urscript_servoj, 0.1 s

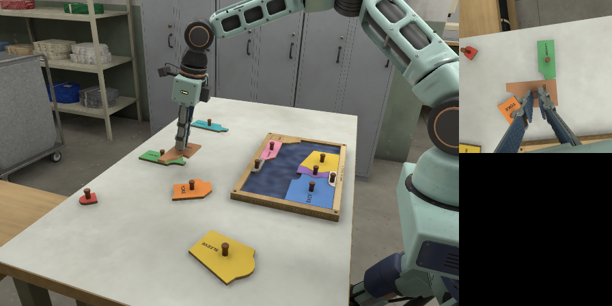R joints 40 51 57 84 -48 59 17, 641 -49 946, 18 2 -98, 14 -99 1, 13. Torso joints 337. Base. Camera 249 699 1335, 29 -84 -45, -94 -34 2
servoj([0.7003, 0.8935, 0.9994, 1.4680, -0.8406, 1.0304, 0.2905])
rq_move(231)
set_torso([0.337])
set_base([0.000, 0.000, 0.0000])

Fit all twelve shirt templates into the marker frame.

servoj([0.8243, 0.7823, 0.9870, 1.6499, -0.8124, 0.9542, 0.4784])
rq_move(255)
